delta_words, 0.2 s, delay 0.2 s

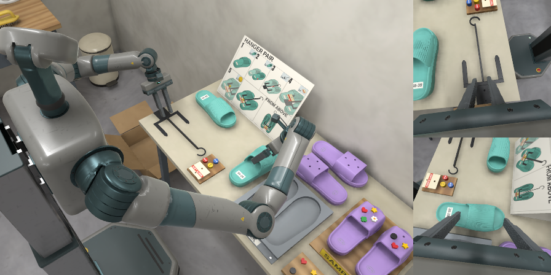R 252 1095 845, -27 90 33, 78 0 63, 128. L -168 1145 1107, 25 92 -31, -78 0 -63, 30. Base. Camera 1187, 1 77 64, 100 -1 0

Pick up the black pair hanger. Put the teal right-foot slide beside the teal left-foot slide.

R left 12 down 38 away 13 L right 6 down 23 near 12 tipaway 0 B500500500
